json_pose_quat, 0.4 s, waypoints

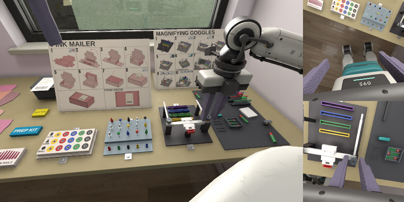R 297 -384 80, -1 0 -100, -45 -89 1, 27. L 304 27 386, 0 0 -100, 0 -100 0, 128. Base. Head -33 40. Camera 141 -47 413, 64 -42 -64, -55 -84 0
{"right": {"position": [0.297, -0.384, 0.080], "rotation": [0.002, 0.973, -0.229, -0.004], "gripper": 0.027}, "left": {"position": [0.304, 0.027, 0.386], "rotation": [0.001, 1.000, 0.000, 0.000], "gripper": 0.128}, "base": [0.000, 0.000, 0.000], "head": [-0.580, 0.699]}

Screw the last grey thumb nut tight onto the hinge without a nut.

{"right": {"rotation": [0.000, 0.984, 0.176, -0.002], "gripper": 0.000}, "head": [-0.579, 0.698]}
